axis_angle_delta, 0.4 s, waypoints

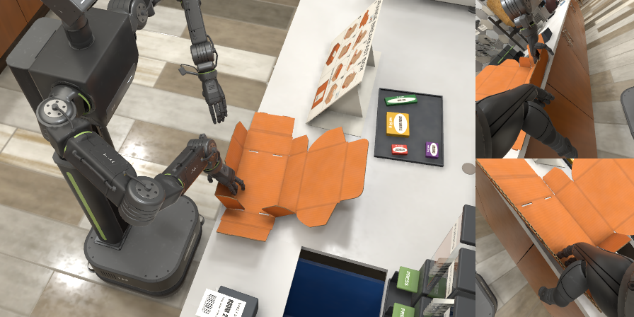R 426 -54 917, -30 -8 -95, 92 23 -31, 78, tips 16 12 103, 18 89 104, 7 116 95, -11 91 102, -24 88 86. L 311 206 936, 0 0 -100, -60 80 0, 81, tips 13 11 103, 18 -89 104, 3 -90 105, -11 -90 102, -24 -88 86. Base. Camera 789 -849 2323, -20 53 -83, 95 30 -3

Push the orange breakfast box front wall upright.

right position: -1.1 -0.5 -0.4; rotation: -0.14 0.90 -0.41 1.7; gripper: 6.3; thumb: 0.0 0.0 0.0; index: 0.0 -0.3 0.1; middle: -0.1 -0.8 0.5; ring: 0.0 -0.1 0.0; little: 0.0 0.0 0.0
left position: -0.4 -0.3 -0.1; thumb: 0.0 0.0 0.0; index: 0.0 0.0 0.0; middle: 0.0 0.0 0.0; ring: 0.0 0.0 0.0
base: 0.0 0.0 0.0
